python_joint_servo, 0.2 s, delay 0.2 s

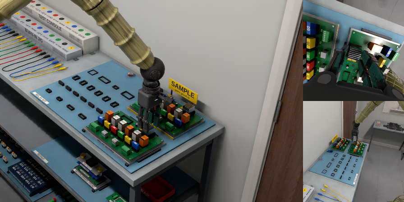R joints 131 24 -22 89 2 -38 59, 713 -627 85, -1 0 -100, -100 5 1, 41. Torso joints 702. Base. Camera -365 -1565 1147, 63 54 -56, 68 -73 6
arm.servo_j([2.289, 0.418, -0.380, 1.557, 0.039, -0.665, 1.037])
arm.gripper.move(0.041)
torso.move(0.702)
base.move(0.000, 0.000, 0.000)

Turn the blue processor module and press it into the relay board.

arm.servo_j([2.274, 0.403, -0.282, 1.504, -0.059, -0.707, 0.844])
arm.gripper.move(0.050)
